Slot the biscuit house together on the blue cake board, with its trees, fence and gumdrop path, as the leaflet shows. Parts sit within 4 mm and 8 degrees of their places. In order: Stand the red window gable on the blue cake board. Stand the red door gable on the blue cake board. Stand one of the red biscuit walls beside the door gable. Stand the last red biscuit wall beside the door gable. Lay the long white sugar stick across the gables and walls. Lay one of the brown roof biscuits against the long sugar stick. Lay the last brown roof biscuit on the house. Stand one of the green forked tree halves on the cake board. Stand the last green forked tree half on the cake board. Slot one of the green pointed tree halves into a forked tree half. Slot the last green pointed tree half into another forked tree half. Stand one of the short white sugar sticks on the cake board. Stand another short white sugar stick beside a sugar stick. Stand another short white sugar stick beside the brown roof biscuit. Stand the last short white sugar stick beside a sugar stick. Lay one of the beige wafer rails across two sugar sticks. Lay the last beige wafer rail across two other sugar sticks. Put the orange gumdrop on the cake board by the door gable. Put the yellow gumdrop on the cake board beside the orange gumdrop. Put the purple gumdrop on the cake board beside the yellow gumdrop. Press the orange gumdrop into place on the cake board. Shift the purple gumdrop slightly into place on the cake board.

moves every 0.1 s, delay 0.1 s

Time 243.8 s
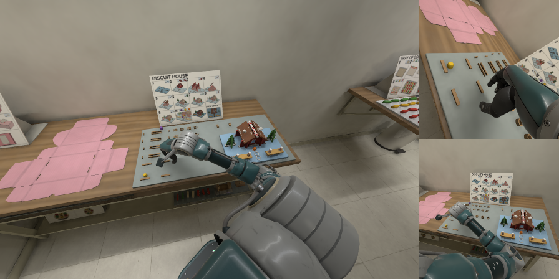C549 R452641340489599501422491562025t515519624i515575625m506544574r490540566l479539559e552624307 E457549

R468503484500480496500
R468503483500480496500
R468504483500481497500
R469504483500481497500
R472504485500483497500
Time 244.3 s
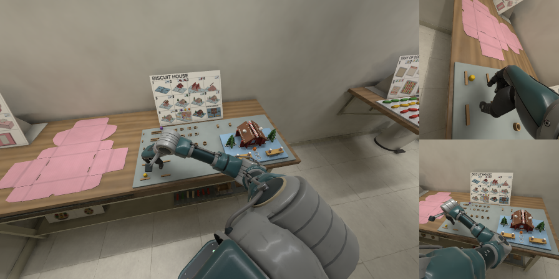C549 R434643331497600499404497529025t515519624i515575625m506544574r490540566l479539559e535622314 E457549

R476504486500485497500
R482506489500489498500
R488508492500493499500
R494506495500496500500
hold
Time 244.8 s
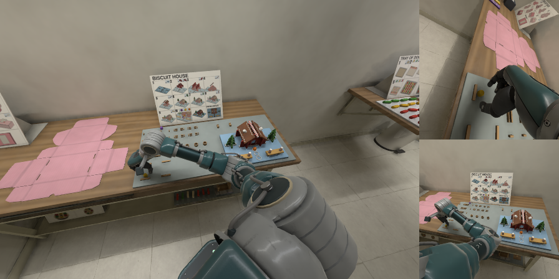C549 R426646326501600499400502509025t515519624i515575625m506544574r490540566l479539559e527621315 E457549

hold
hold
hold
hold
Re505489513
R500499499e509477525
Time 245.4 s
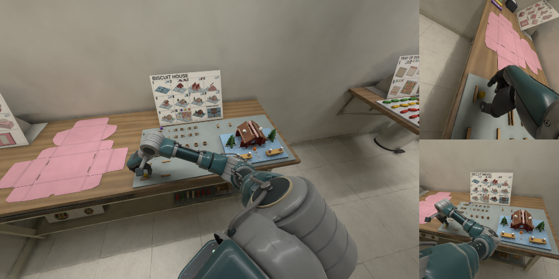C549 R425647326501600499400501507025t515519624i515575625m506544574r490540566l479539559e527620317 E457549

Re510469531
R499499500e508467528
Re506467526
Re504466524
R500499499e503466522
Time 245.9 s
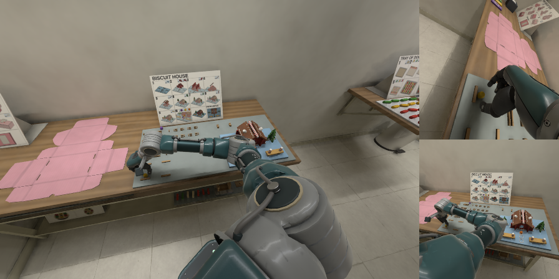C549 R425647326501600499400502507025t515519624i515575625m506544574r490540566l479539559e530607328 E457549

Re501466520
Re499467518
R500498499500500501500e498467516
Re496466514
Re494467512
